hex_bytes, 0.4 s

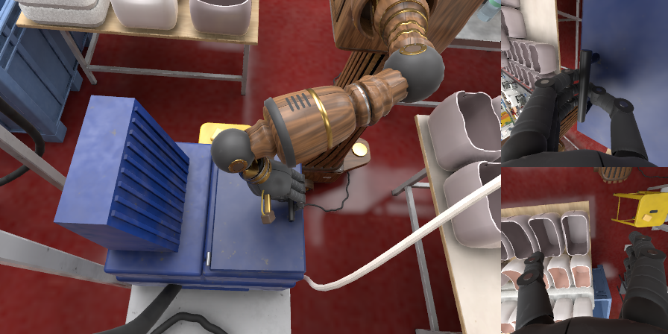R 61 611 1319, 0 100 0, -3 0 -100, 126, tips 0 -75 145, 23 74 147, 0 74 147, -23 74 147. L 140 661 227, 59 81 -7, -81 59 3, 0, tips 0 7 142, 23 -6 145, 0 -6 145, -23 -4 144. Camera 1980, 6 91 41, 100 -7 0

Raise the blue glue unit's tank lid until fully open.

8008008008008008000008008008008008008008008008008008008008327C24865EF80A7DAFFF8008668328007D68198007C181C8007D8815
